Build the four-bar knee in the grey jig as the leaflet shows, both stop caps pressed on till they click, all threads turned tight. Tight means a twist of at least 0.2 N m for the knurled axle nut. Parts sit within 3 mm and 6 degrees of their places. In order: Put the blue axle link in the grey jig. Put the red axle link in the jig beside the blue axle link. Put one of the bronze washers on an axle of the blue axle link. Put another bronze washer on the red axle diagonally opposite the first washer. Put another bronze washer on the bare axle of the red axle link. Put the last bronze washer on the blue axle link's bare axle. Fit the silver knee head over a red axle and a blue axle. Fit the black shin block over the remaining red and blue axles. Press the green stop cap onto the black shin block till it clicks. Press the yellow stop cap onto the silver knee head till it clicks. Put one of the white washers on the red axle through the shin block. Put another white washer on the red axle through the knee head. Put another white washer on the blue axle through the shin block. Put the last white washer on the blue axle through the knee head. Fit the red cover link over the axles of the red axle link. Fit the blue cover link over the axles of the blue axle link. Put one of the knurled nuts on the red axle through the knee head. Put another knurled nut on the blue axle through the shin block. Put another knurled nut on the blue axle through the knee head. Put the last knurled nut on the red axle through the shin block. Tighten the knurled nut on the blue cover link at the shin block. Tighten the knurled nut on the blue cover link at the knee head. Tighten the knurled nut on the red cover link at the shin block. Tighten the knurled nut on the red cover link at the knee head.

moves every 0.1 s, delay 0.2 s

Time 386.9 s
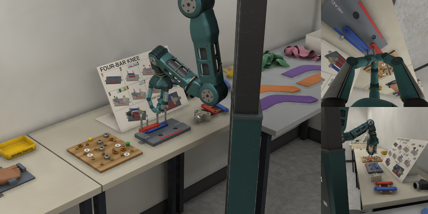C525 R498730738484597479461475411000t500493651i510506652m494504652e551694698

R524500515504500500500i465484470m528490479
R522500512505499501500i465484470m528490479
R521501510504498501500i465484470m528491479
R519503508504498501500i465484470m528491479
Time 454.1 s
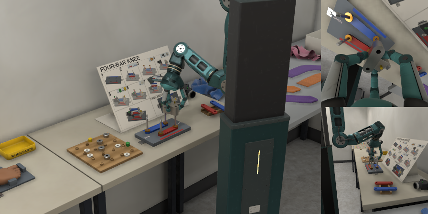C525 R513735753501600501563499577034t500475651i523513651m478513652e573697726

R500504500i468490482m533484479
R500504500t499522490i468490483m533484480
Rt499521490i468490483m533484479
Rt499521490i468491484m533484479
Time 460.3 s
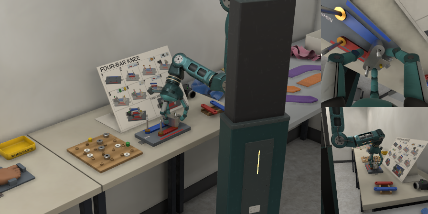C525 R513747752502600500562499579062t500461652i534520652m465520652e574697725

R522477524500520500500
R531482534500528500500
R537486540501533500500
R541488544501533499500
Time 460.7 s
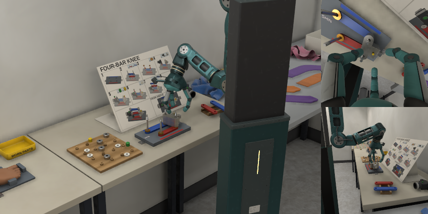C525 R518737758501600500573499568062t500461653i534520652m465520653e574697724

R542489545501532499500
R541489547501531499500
R539488548501530499500
R531487552501525499500
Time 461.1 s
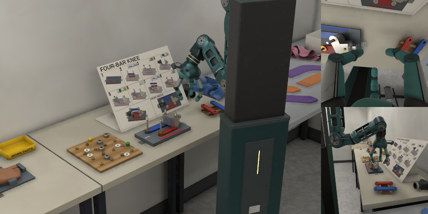C525 R533731774501600499594499533062t500461653i534520652m465520653e573697724

R518487557501519499500
R501487560501513500500
R486487559501510500500
R477487558501509500500
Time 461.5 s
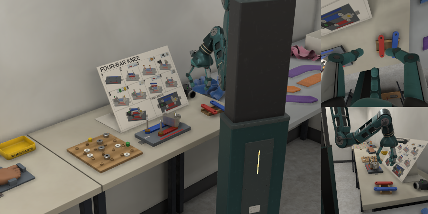C525 R548725797501600499600499491062t500461653i534520652m465520653e571696737

R473487557501509500500
R473488556501510500500
R474490554501513500500
R476501550501516500500
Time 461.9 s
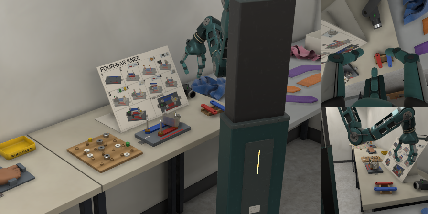C525 R540720822500600499597499477062t500461653i534520652m465520653e567690759

R479520544501517501500
R485538531501514501500
R492550515
R498552504502502500500
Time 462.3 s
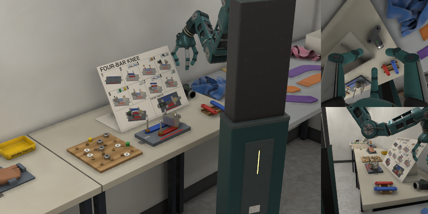C525 R530721844500600499590499456062t500461653i534520652m465520653e561680775

R500545500
R501531499
R500515499
R500504499
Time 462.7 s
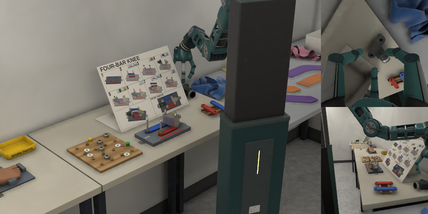C525 R528741848500600499587500450062t500461653i534520652m465520653e560679776

hold
hold
hold
R501502499
